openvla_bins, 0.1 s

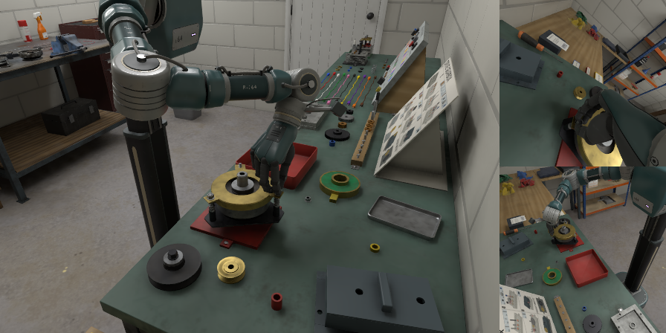R 60 44 734, 2 86 51, -59 42 -69, 5, tips 15 36 124, 24 56 125, 6 56 125, -10 40 63, -21 39 57. Base. Camera 534, -2 -86 -51

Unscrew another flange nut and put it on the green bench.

128 128 128 128 115 120 0 128 127 128 128 128 128 128 130 128 128 128 128 128 128 128 128 128 128
